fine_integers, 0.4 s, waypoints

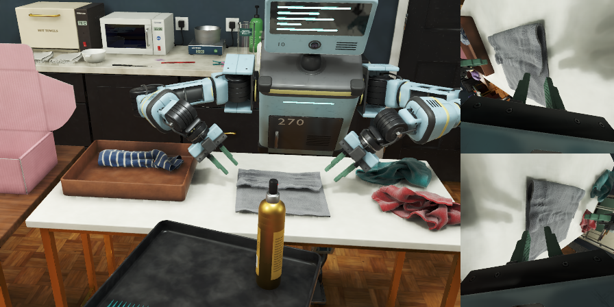R 477 -239 869, 1 67 -74, -34 70 63, 28. L 481 65 867, 1 -66 -75, 34 70 -62, 28. Base. Camera 1670 -118 1477, -90 -9 -43, -10 99 1
47685,-23894,86923,-4843,27646,10699,2786,48125,6481,86717,4897,27777,-10554,2820,0,0,0

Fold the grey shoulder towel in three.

50875,-23048,87001,-10893,27314,7616,2786,51337,5766,86883,10996,27422,-7530,2820,3,-2,0
